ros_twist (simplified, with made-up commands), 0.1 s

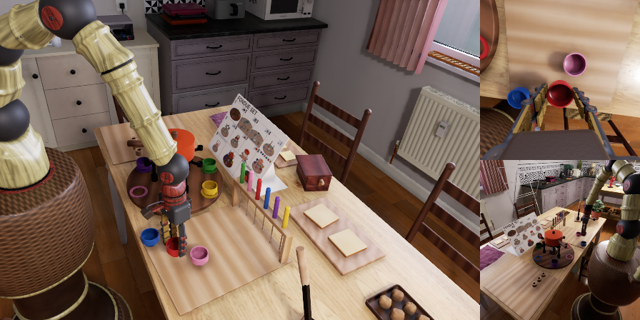R 248 -444 88, 0 0 -100, -17 -99 0, 54. Base. Camera -231 -1028 927, 65 50 -57, 65 -75 7

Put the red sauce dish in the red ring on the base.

twist: {linear: {x: 0.139, y: 0.173, z: 0.014}, angular: {x: 0.03, y: -0.01, z: 0.64}}
gripper: {position: 0.045}
cmd_vel: {linear: {x: 0.000, y: 0.000}, angular: {z: 0.00}}
